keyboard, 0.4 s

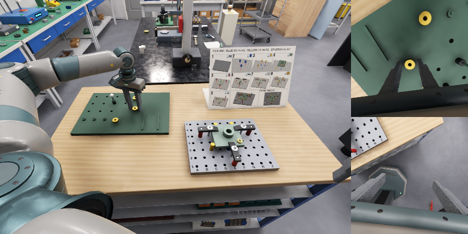R 429 350 126, 0 100 0, 86 0 -51, 128. L -203 540 605, 0 100 0, -95 0 32, 42. Base. Head 31 45. Camera 574, 0 71 71, 100 0 0

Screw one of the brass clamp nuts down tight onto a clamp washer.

L> r1 x42
